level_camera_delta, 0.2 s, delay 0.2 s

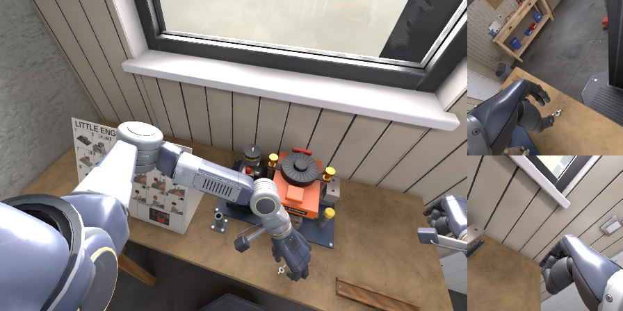R 489 501 232, 19 91 37, 39 -41 83, 0, tips 21 44 80, 17 48 125, 6 44 74, -10 40 66, -22 38 60. L 137 629 145, 0 100 0, -70 0 71, 28, tips 15 -26 124, 24 -68 125, 6 -69 125, -10 -40 66, -22 -39 59. Base. Camera 689, 0 76 65, 100 0 0

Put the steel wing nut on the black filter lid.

R500500500t500500500i499501500m500500501r500500500l500500500 L499541501500503500499t500500500i500499501m500501500r500500500l500500500 B500500500
